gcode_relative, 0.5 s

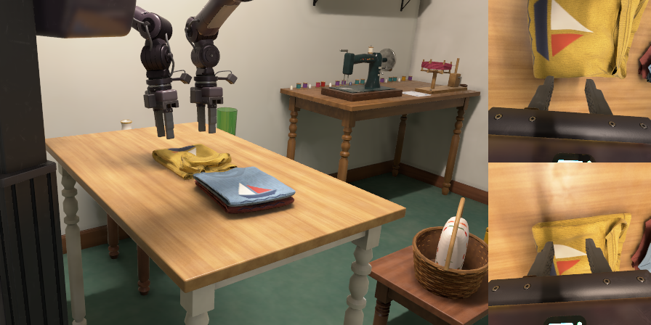R 500 -58 872, -9 -11 -99, -42 -89 14, 46. L 378 0 872, -1 -15 -99, -44 -89 14, 46. Base. Camera -614 -771 1211, 84 44 -32, 48 -88 5

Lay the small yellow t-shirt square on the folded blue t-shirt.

T1 G91 G1 X19.3 Y39.9 Z-20.6 A-0.5 B0.1 C0.0 S46.1
T2 G91 G1 X18.8 Y39.6 Z-20.4 A-0.9 B0.6 C-0.1 S45.9
